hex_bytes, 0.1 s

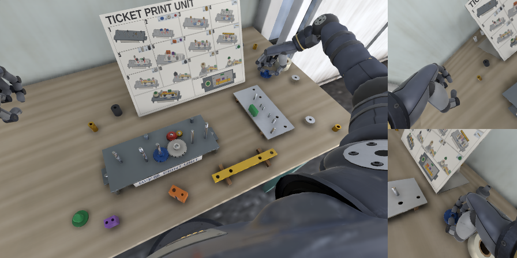R 284 506 578, -14 96 -24, -86 0 52, 5, tips 18 32 106, 19 61 108, 6 44 66, -10 40 59, -21 40 54. L -368 317 253, 0 100 0, 25 0 -97, 11, tips 18 -29 106, 18 -65 108, 7 -44 74, -10 -40 66, -22 -39 60. Base. Head -25 57. Camera 1369, 0 84 54, 100 0 0

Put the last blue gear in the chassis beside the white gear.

8CE8237728178017AEF86800800800800800800800800800800800800800800800800800800800800800E42800800800800800800800800800800800800800800800800800800800800
